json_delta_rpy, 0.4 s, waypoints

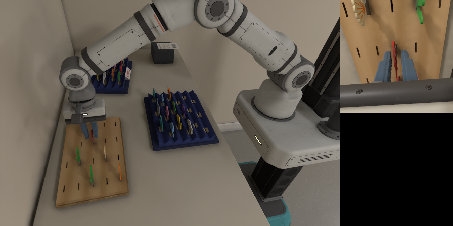R 732 27 64, 0 0 -100, 100 2 0, 16. Base. Camera 621 550 590, -20 -73 -65, -97 22 6

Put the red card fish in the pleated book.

{"arm": {"position": {"x": 0.1, "y": -0.1, "z": 0.4}, "grip": 0.00}, "base": {"forward": 0.1, "left": 0.0, "turn_left": 0.0}}
